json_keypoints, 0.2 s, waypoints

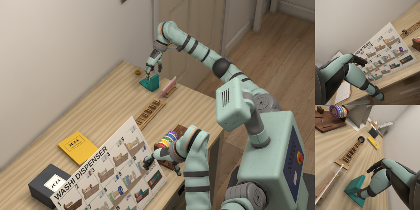R 668 -355 95, 0 0 -100, 47 88 0, 39, tips 12 4 105, 12 74 106, 5 37 62. L 404 299 317, 0 0 -100, -100 0 0, 81, tips 13 10 103, 18 -89 104, 3 -90 105. Base. Camera 92 1209 1533, 24 -67 -70, -95 -32 -1
{"right": {"points": [668.5, -354.8, 214.8, 654.7, -380.8, 94.8, 682.1, -328.8, 94.8], "thumb": [12.2, 4.1, 104.7], "index": [12.3, 74.2, 105.5], "middle": [5.3, 36.9, 62.2]}, "left": {"points": [404.4, 299.1, 436.8, 354.0, 298.9, 316.9, 454.6, 299.0, 316.8], "thumb": [12.7, 10.4, 103.3], "index": [17.8, -89.1, 104.3], "middle": [3.4, -89.6, 105.2]}, "base": [0.0, 0.0, 0.000]}

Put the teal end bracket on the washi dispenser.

{"right": {"points": [668.1, -354.3, 191.5, 654.1, -380.7, 71.5, 681.9, -327.9, 71.5], "thumb": [12.2, 4.2, 104.7], "index": [12.4, 73.9, 105.5], "middle": [5.3, 36.7, 61.4]}, "left": {"points": [404.7, 299.5, 436.6, 354.3, 299.1, 316.6, 454.9, 299.3, 316.6]}, "base": [0.1, 0.7, 0.000]}
